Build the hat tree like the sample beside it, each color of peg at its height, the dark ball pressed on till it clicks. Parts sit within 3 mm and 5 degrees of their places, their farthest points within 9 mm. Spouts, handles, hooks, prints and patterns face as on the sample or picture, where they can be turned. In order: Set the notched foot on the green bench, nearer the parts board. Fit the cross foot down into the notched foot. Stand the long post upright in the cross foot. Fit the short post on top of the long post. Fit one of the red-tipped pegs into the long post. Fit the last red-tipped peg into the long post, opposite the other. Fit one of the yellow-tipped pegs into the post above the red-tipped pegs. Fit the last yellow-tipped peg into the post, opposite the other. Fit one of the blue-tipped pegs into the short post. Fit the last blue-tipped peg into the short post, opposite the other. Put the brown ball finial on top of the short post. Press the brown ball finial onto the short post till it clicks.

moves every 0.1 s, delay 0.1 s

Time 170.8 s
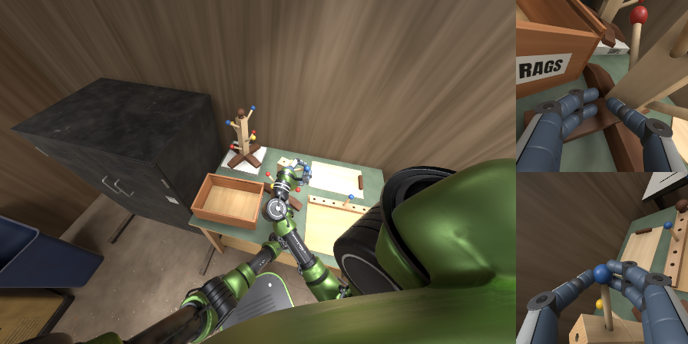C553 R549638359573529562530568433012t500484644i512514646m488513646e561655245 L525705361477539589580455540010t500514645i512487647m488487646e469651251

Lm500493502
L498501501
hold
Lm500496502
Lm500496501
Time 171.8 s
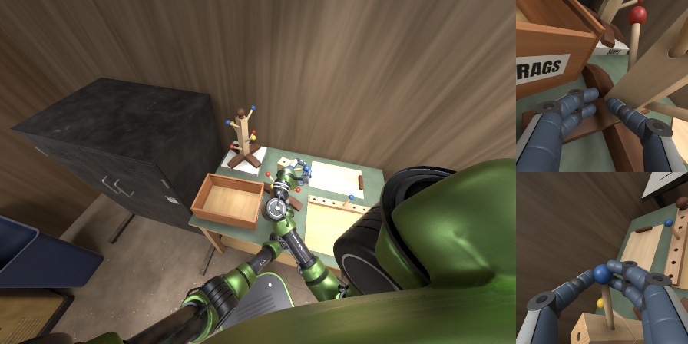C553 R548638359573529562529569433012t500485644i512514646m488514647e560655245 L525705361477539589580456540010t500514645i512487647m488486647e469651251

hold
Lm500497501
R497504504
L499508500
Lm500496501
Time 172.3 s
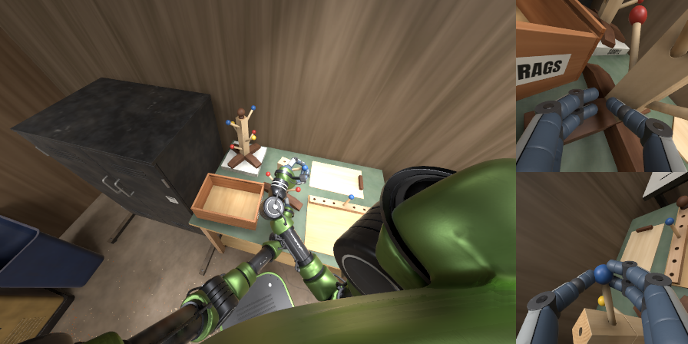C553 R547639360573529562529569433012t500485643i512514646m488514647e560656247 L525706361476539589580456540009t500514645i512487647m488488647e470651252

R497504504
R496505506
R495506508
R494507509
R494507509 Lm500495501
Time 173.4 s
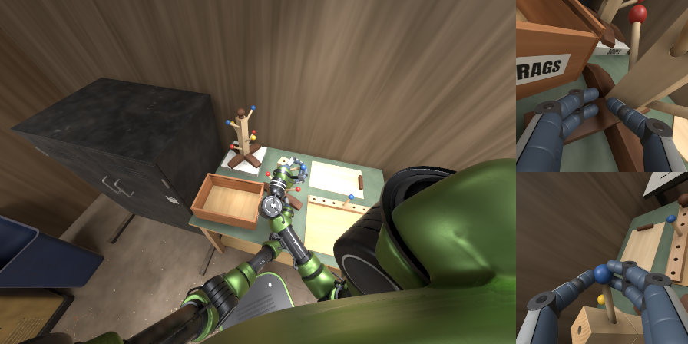C553 R546640362573529562529568433012t500485643i512514646m488514647e559656248 L525706361477539589580456540009t500514645i512487647m488488646e470651252

R502495499t500499500i500501500m500501500 Lm500493502
Rt500498500i500502500m500502500
Rt500497499i500503499m500502499
Rt500495500i500506500m500505499 Lm500492502
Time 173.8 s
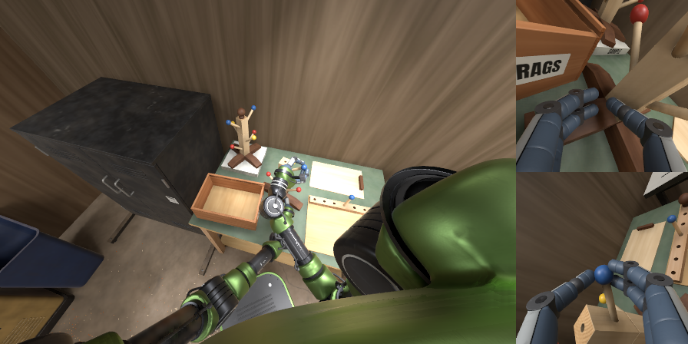C553 R547639361572530562529569433018t500482644i512517647m488518648e560656247 L525706360477539589580456540009t500514645i512487647m488489646e470651251

Rt500490501i500509500m500510499
Rt500492501m500510498
Rt500496501m500505499 Lm500492502
Rt500499501m500501500 Lm500491502
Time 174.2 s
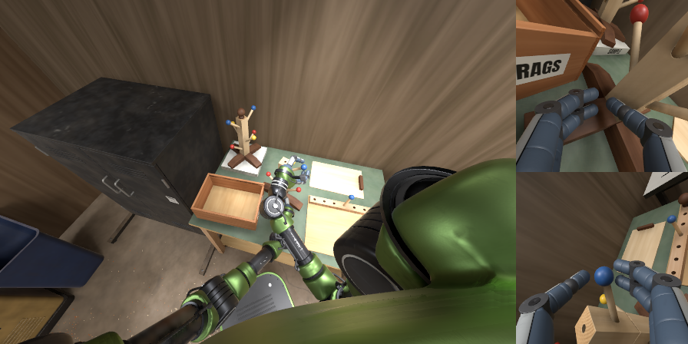C553 R547638361572530562529569434034t500474644i512524647m488526646e560656247 L525706361477539589580456540009t500514645i512487647m488488646e470651251

Rm500499501
hold
R501501501 Lm500491503
Rm500499500
Lm500491503
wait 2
R500498499 Lm500491503
R500495496
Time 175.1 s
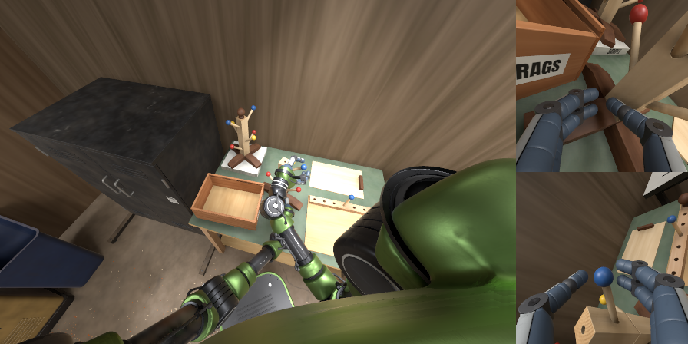C553 R547638361572530562529569434036t500473645i512526647m488526647e560656246 L525706361477539589580456540009t500514645i512487647m488488646e470651251

R502492492500501502500
R505489489500502505500 Lm500490503
R512488487500504509500
R519490487500506513500
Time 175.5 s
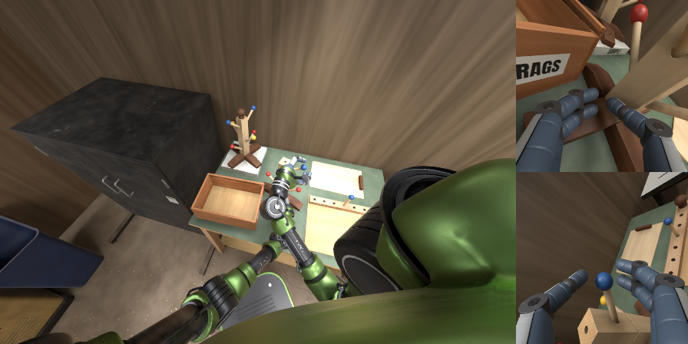C553 R549635357572533561524570433036t500473645i512526647m488526647e561655245 L526706361477539589580456540009t500514645i512487647m488488647e470651251

R528496491501508517500
R535503495501509519500
R541511500501510521500
R543517503501511522500
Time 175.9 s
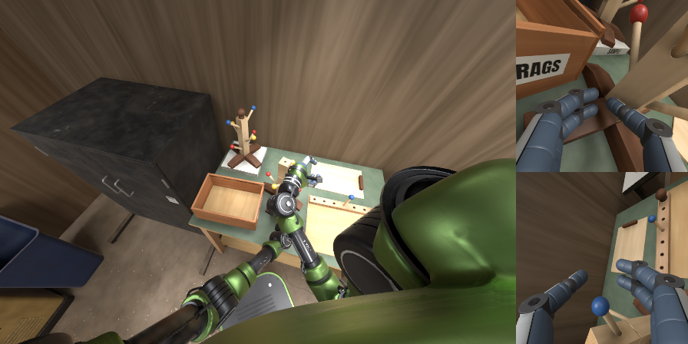C553 R560635354569548554501574433036t500473645i512526647m488526647e559655242 L525706361477539589580456540010t500514645i512487647m488488647e470651251

R544520505501511522500
R544522505501511522500
R544523504501510522500
R544523503502510523500
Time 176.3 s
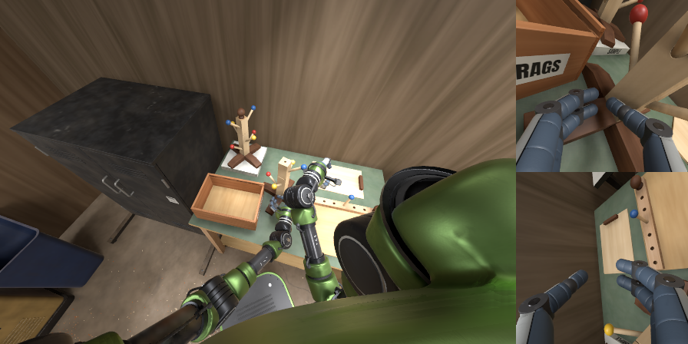C553 R573642355561563547477572435036t500473645i512526647m488526647e553655241 L525706361477539589580456540010t500514645i512487647m488488647e470651251

R544524501503510523500 Lm500489503
R544524499503510522500
R543525496503510522500
R543525495504510522500
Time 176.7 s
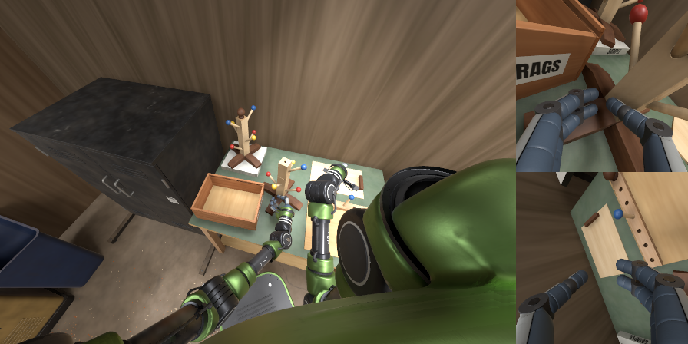C553 R589652355546578543448562442036t500473645i512526647m488526647e544656244 L525706361477539589580456540010t500514645i512487647m488488647e470651251

R542526494505510522500
R542527493505510522500
R541527492505510521500
R540528492505510521500
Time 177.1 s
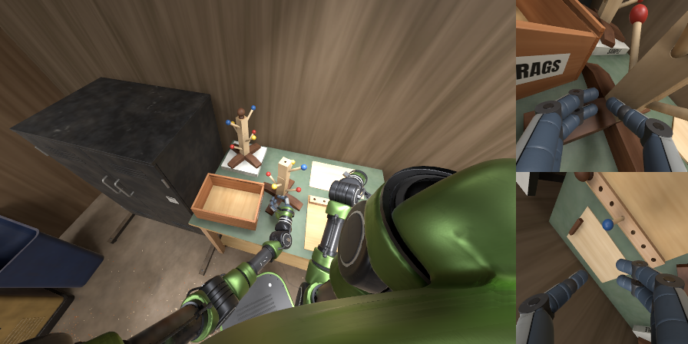C553 R604661353529585544427549453036t500473645i512526647m488526647e540657250 L525706361477539589580456540010t500514645i512487647m488488647e470651251

R536529492505509521500
R532528494506508519500
R525526496505506516500
R518522498504505512500
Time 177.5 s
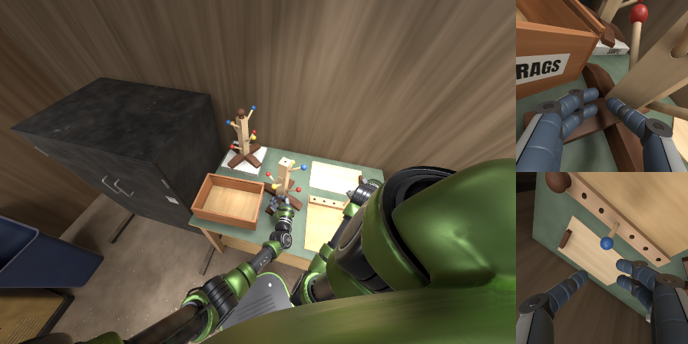C553 R615671350513587547413533463036t500473645i512526647m488526647e540658256 L525706361477539589580456540010t500514645i512487647m488487647e470651251

R511516500502503508500
R506511501
R502506501500501502500
hold
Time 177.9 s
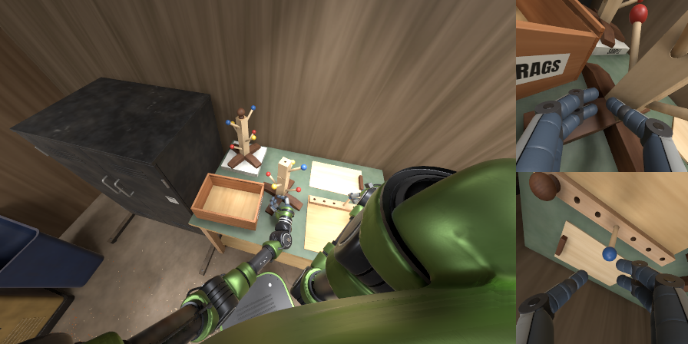C553 R617676350507587549410527466036t500473645i512526647m488526647e541658258 L525706361477539589580456540010t500514645i512487647m488487647e470651251

Lm500488503
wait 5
Lm500489502
hold
hold
R499503501
R498507502500499500500 Lm500489503
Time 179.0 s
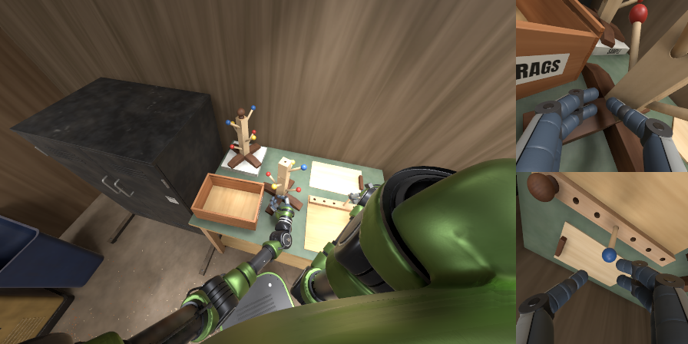C553 R617676350507587549410526467036t500473645i512526647m488526647e540658258 L525705361477539589580456540010t500514645i512487647m488487646e470651251

R498514504500499501500
R498519506
R498523507500499501500
R499524507
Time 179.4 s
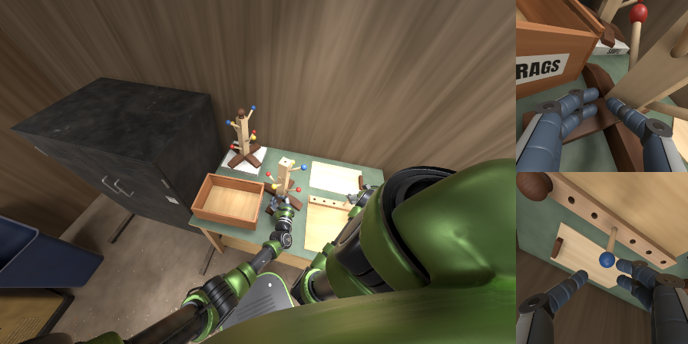C553 R617682352506587549410525466036t500473645i512526647m488526647e540658257 L525705361477539589580456540010t500514645i512487647m488487646e470651251

R499520506
R499514504
hold
R500503501
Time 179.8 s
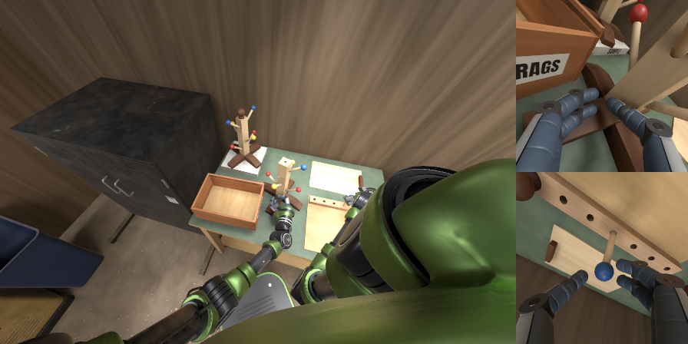C553 R616687353505587549410525465036t500473645i512526647m488526647e540658257 L525705361477539589580456540010t500514645i512487647m488487646e470651251

R500501501 Lm500489504
hold
hold
Rt500505500i500495500m500495500 Lm500489503
R500501501
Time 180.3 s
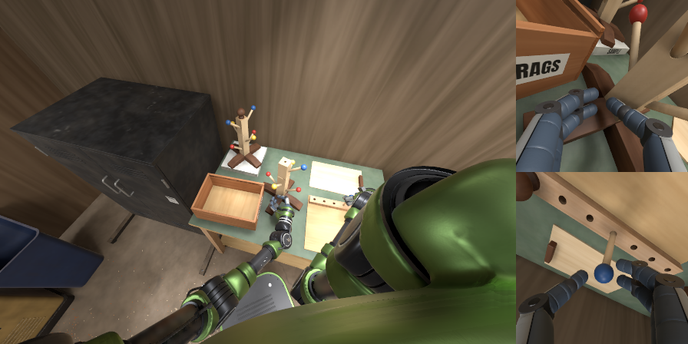C553 R617687353505587549410525465034t500474645i512525647m488525647e540658257 L525705361477539589580456540010t500514645i512487647m488487647e470651251

Rt500505500i500495500m500495500 Lm500489503
Rt500505500i500495500m500495500
R500500500t500505500i500495500m500495500
Rt500505500i500495500m500495500
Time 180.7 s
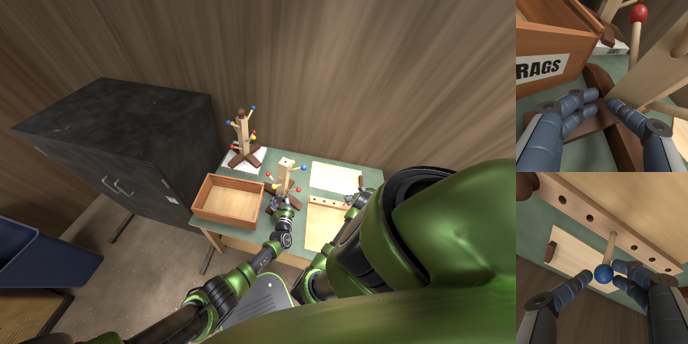C553 R617688353505587549410525465021t500481645i512519647m488519647e540658257 L525705361477539589580456540010t500514645i512487647m488487647e470651251

Rt500505500i500495500m500495500
Rt500500499i500500499m500494500
Rt500509496i500493497m500493497
Rt500519491i500486494m500487494
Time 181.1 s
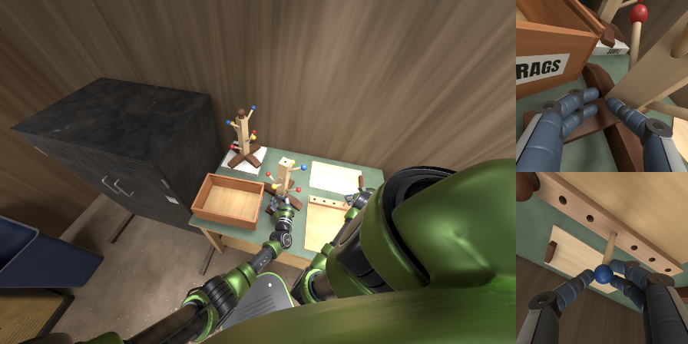C553 R617688353505587549410525465017t500482645i512517646m488516647e540658257 L525705361477539589580456540010t500514645i512487647m488487647e470651251

Rt500522490i500483494m500485493
Rt500517493i500486496m500487495
Ri500486495
Rt500517493m500486494
Ri500485494
Rt500518492m500485494
R500499501i500484494
R500497501t500519492 Lm500489502
R500493500m500484493
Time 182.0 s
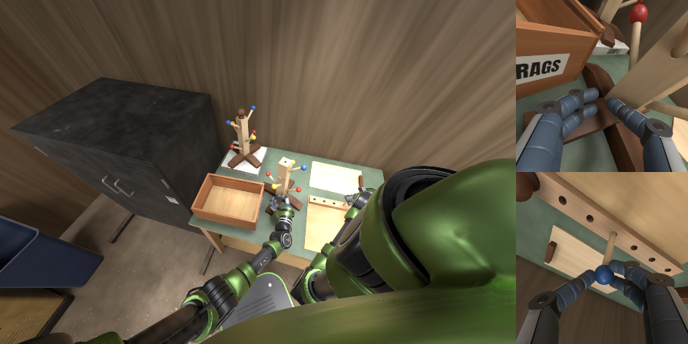C553 R617688353505587549410525465015t500484644i512517646m488516646e540658258 L525705361477539589580456540010t500514645i512487647m488487647e470651251

R499489500t500520491i500483493
R499483501m500483493
R497478502499499499500 Lm500489503
R493473507498498498500
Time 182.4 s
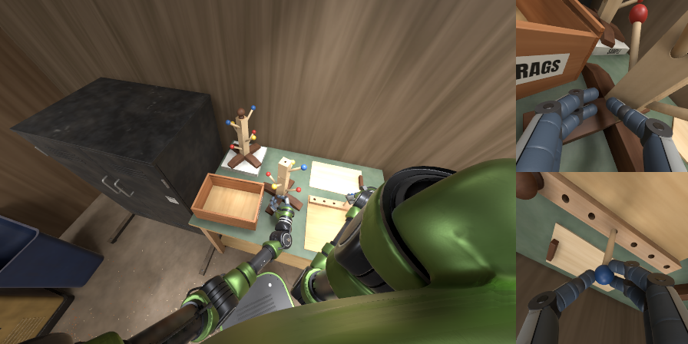C553 R617683353506587549410525465015t500484644i512517646m488515646e541658258 L525705361477539589580456540010t500514645i512487647m488487646e470651251

R486471513496496497500t500521490i500482493m500482492
R477471522494494495500t500522490
R467472531492491493500i500481493
R459474537490490492500t500522489i500481492
